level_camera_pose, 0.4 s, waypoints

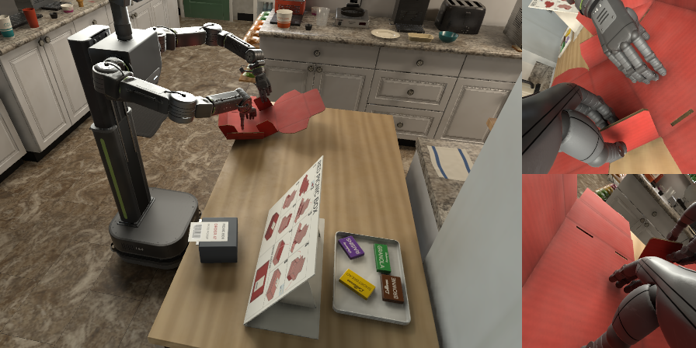R -50 864 1436, 2 100 2, 25 -3 97, 81, tips 13 -8 103, 18 89 104, 3 90 105, -11 90 102, -24 88 86. L 34 802 1559, 23 97 5, -19 0 98, 17, tips 13 -23 104, 20 -54 105, 5 -52 105, -8 -33 55, -18 -33 50. Base. Camera 1757, 2 63 77, 100 -3 0
R488716609502600502525497597081t500500500i500500500m500500500r500500500l500500500 L508700640523597505481500598017t500500500i500500500m500500500r500500500l500500500 B500500500

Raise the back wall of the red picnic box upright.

R487718609500600500525500597081t500502501m499499501 L509701640523597505481500598004t499494500i500507500m500509500l499500499
